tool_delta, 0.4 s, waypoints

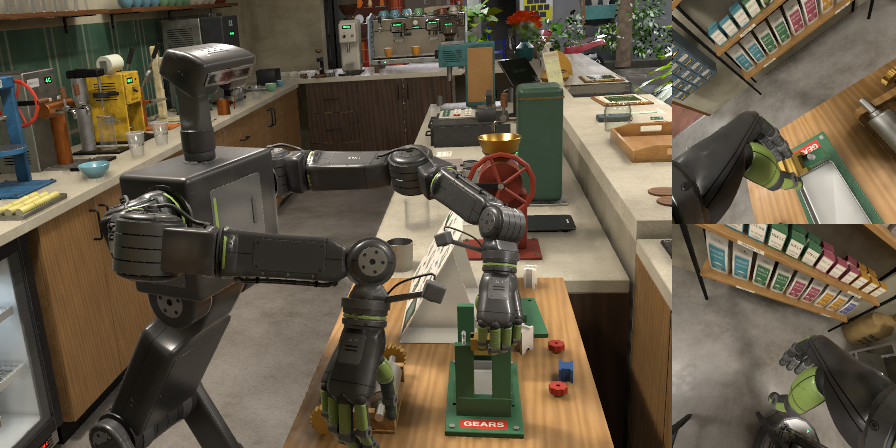R 19 549 880, 22 96 15, -53 25 -81, 44, tips 15 17 124, 21 76 126, 4 76 125, -12 77 122, -27 78 109. L 221 608 1208, -6 97 23, 17 -21 96, 24, tips 14 -5 126, 20 -43 119, 4 -45 117, -11 -44 113, -23 -47 103. Base. Camera 767, -2 28 96, 100 7 0

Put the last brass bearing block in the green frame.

R500500500500500500499t500500499i500500500m500500500r500500500l500500500 L496490546500500500485t498480500i500508495m502508494r500500500l500500500 B500500500
